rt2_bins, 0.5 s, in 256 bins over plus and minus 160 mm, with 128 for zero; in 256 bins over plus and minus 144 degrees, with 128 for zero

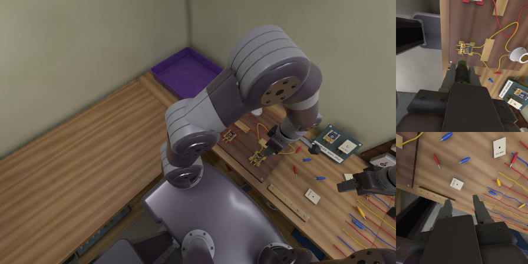R 422 -250 172, 1 0 -100, 59 -81 1, 52. L 357 21 165, 0 -1 -100, 100 -7 0, 30. Base. Camera -12 45 747, 34 34 -88, 71 -70 0

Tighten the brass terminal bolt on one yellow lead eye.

0 128 128 128 128 128 128 115 127 129 123 128 128 97 199 128 128 128
